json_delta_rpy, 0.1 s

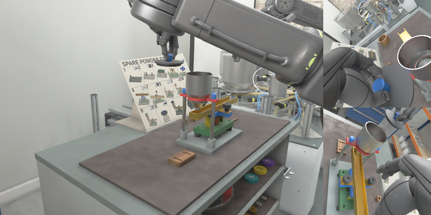R 425 -208 291, 0 0 -100, 56 83 0, 81, tips 13 -11 103, 20 89 104, 5 89 105, -9 34 55, -18 33 50. L 559 62 310, 1 -5 -100, -19 98 -6, 12, tips 13 -28 104, 20 -53 105, 4 -52 104, -8 -36 47, -18 -35 42. Base. Camera 29 688 397, 64 -71 -29, -75 -67 0

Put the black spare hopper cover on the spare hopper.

{"left": {"position": {"x": -13.9, "y": -15.2, "z": -0.8}, "grip": 0.00}}
